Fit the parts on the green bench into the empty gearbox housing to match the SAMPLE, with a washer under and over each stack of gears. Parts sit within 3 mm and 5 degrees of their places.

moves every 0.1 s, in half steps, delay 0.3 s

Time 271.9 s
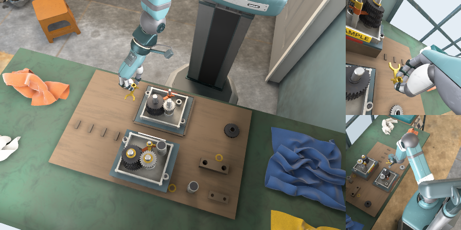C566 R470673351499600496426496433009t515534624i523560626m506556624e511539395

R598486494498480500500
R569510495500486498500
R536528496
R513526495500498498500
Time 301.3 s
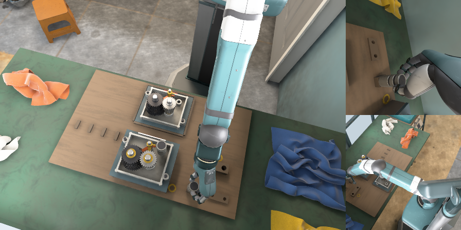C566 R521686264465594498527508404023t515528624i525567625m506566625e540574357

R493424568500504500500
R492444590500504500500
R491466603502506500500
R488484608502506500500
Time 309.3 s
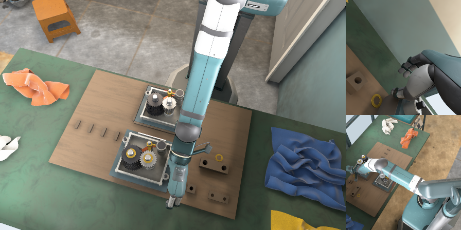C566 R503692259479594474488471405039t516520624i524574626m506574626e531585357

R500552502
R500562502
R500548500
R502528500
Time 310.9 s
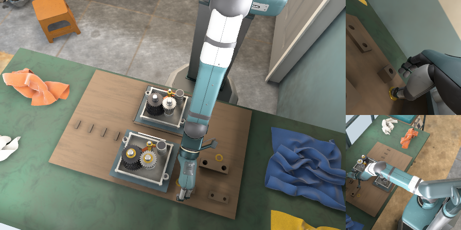C566 R512703265480594473492471405040t515520625i524574626m506574626e534589356

R492484519535522471500
R495504513522516483500
R496524507
R500524502502502498500
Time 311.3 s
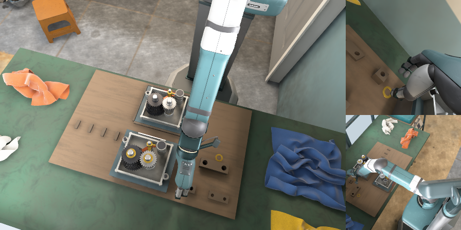C566 R511696268492599490479488403040t515519625i524574626m506574626e533580357

hold
R500500500
hold
hold
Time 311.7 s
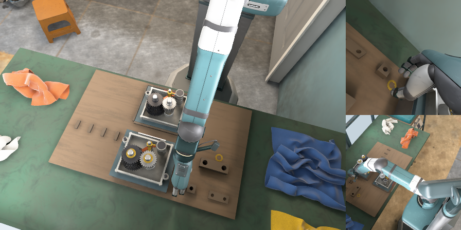C566 R511699270500600500472500404040t515519625i524574626m506574626e532582357

Rt515508500i501510500m500504501
Rt540527492i502532496m500517503
Rt551547477i502553484m500552496
Rt536561461i501552476m498569480
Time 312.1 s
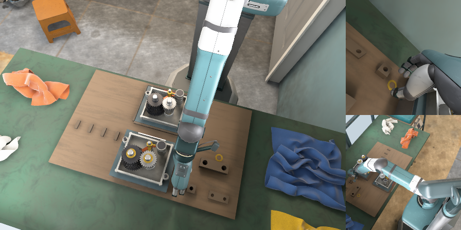C566 R511699270500600500472500404040t516520625i524574626m506574626e532582357

Rt502562454i500534479m498551479
Rt488541470i500515489m498524484
Rt492518485i500507493m499510491
Rt496502499i501500500m500497502
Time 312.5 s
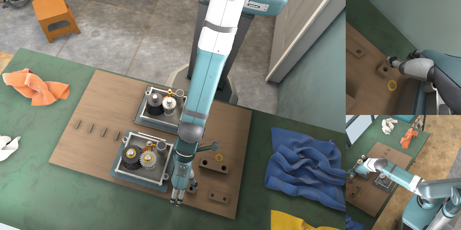C566 R511699270500600500472500404045t572573597i526630608m505635618e532582357

Rt496492510i502489510m500450520
Rt488485516i503481515m501402500
Rt479481516i502477516m501404458
Rt479485509m501443442
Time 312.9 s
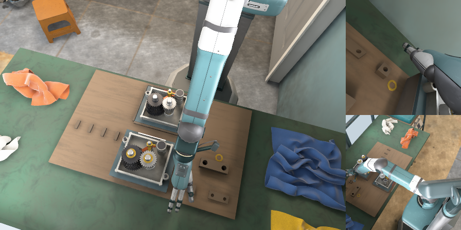C566 R511699270500600500472500404026t560601576i527639601m504645610e532582357

hold
Rt493496501i500493503
Rt498497501m500500493
R500496502i500496502
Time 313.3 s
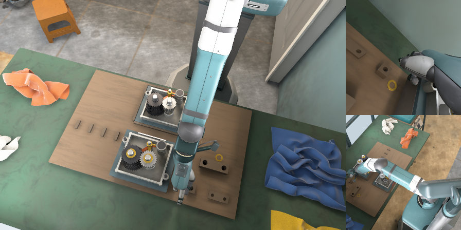C566 R511699270500600500472500404000t537582594i529616619m505540575e532582357

R505478507
R513458515500498500500t499499500
R535452537500496500500t499500500
R555460558500494500500
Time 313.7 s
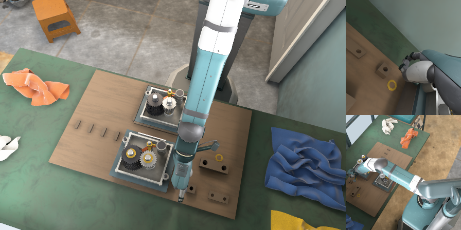C566 R511698270500600500472500404000t533578595i529610621m506540565e532582357

R568472571500492500500
R571482576502490500500
R570488578502490500500
R573492576502490500500
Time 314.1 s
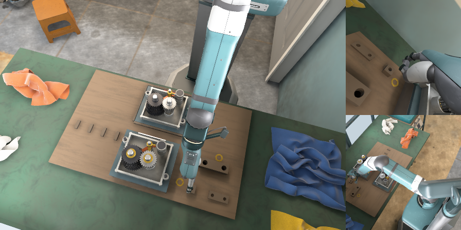C566 R519690279500600499475499403000t533578595i529610621m506540564e535570360

R575496577502490498500
R573502576502488498500
R566514569502488500500
R556526558500490500500
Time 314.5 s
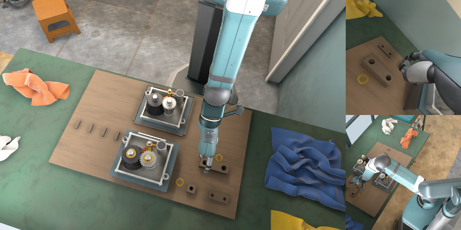C566 R533687294500600499482499402000t533578595i529610621m506540564e541558364

R537536535
R515540514
R504528501
hold
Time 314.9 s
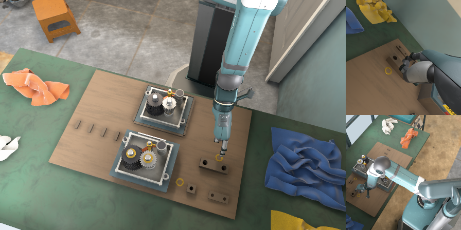C566 R545690308500600499489499401000t533578595i529610621m506540564e547554365

R502500500
hold
R500504500
R500528500
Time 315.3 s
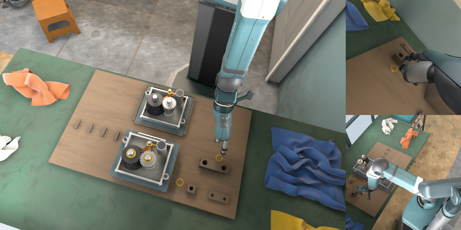C566 R546695308500600500490500401000t533578595i529610621m506540564e548558363

R500552500
R500560500
R500552500500500500500
R500532502
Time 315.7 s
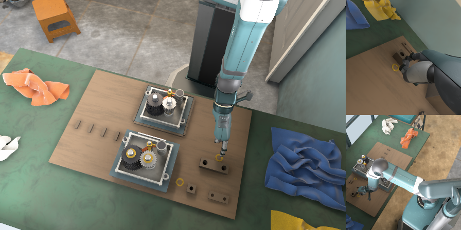C566 R546698308500600500490500401000t533578595i529610621m506540564e548560362

R501514506
R504502517
R509500531500498500500
R510500537
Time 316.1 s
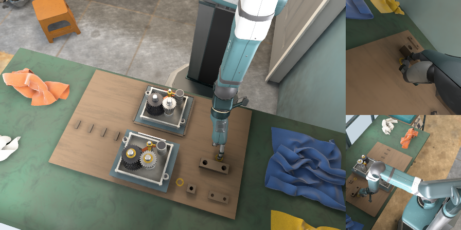C566 R546707308500600500490500401000t533578595i529610621m506540564e547569358

R510500539
R511500541500498500500
R511500540
R507500524
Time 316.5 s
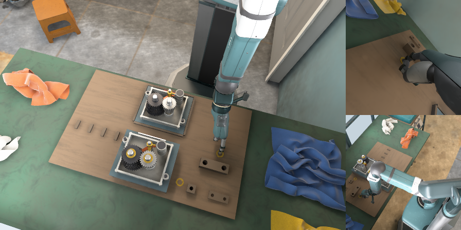C566 R548708314500600500490500400000t533578595i529610621m506540564e548568358

R502498509
R500486500
R500472500
R500458500
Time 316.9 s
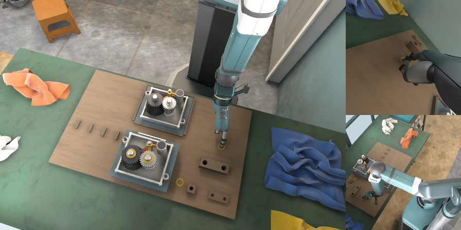C566 R549707321500600499491499400000t533578595i529610621m506540564e549567359

R500454502
R500468500
hold
hold
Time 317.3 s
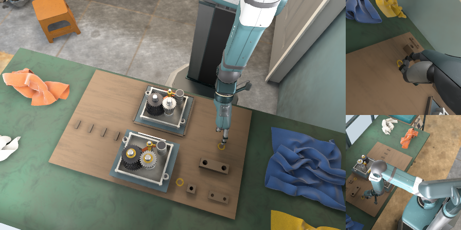C566 R549701321500600499491499400000t533578595i529610621m506540564e549562361

hold
Rt500498502i499500500
Rt499485515i496499501m500501501
Rt493453531i491498502m500502505
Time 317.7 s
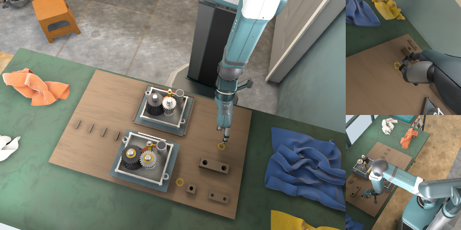C566 R549698321500600500491500400000t533578595i529610621m506540564e549559362

Rt488426528i491496502m500502507
Rt486428514i492496502m501501506
Rt488451500i494497501m501502505
Rt493476495
Rm500502502
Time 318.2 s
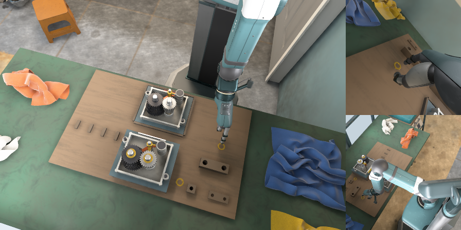C566 R549699321500600500491500400009t530552618i523610623m506541567e549559362

hold
R501494488t499514501i500489501
R504482464500498500500t500516499i500488501
R506476440t500515496i500487500
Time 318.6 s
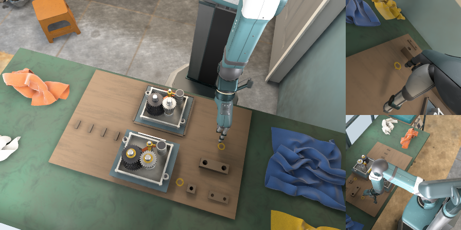C566 R549698321500600500491500400069t516490624i515605624m507543574e549559362

R508480420500496500500t500511489i500488489
R506498428t500511484i500487483
R504522454t501511487i501490484
R502528482500500500500t499503496i500497496
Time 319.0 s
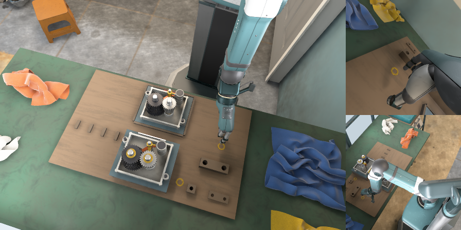C566 R550696314500600499492499400049t515504623i515592625m506544574e550557363

R501518496t500505498i500497501m500500499
Ri500497499m500500501
Rt501503498i501498497m500500501
hold
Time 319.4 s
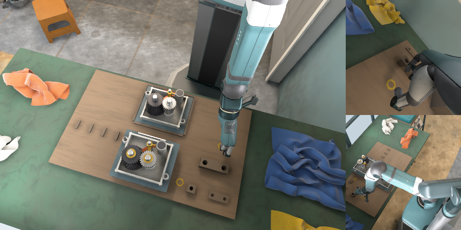C566 R551698304500600500494500400029t516516608i516578609m506544574e551562361

Rt500501499i500497499
R498510500t500506498i501491497m500500497
R498530498t500501499i500498499m500500499
R498546498i500502500
R498550500t500497501m500500501
